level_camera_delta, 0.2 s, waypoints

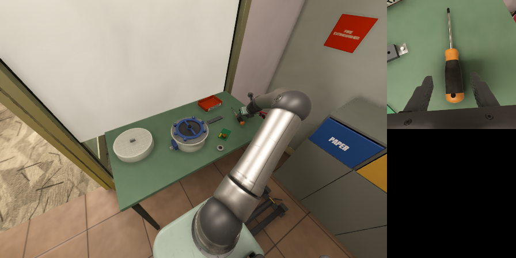R 340 656 741, -10 86 49, 98 0 20, 56. Base. Camera 723, 0 73 68, 100 0 0

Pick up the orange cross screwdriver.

R500500500500500500500
